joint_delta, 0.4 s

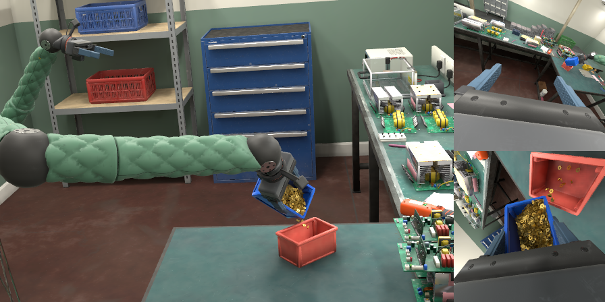R joints 71 97 -81 82 -54 49 43, 650 -894 154, 62 26 -74, -72 -20 -67, 82. L joints 47 37 -23 132 -115 65 19, 684 79 417, 57 -78 -27, -79 -61 11, 110. Torso joints 593. Camera -327 -1942 761, 57 76 -32, 78 -62 -8

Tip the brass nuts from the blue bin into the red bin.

R502495496476553524478490 L499500500500500500500500
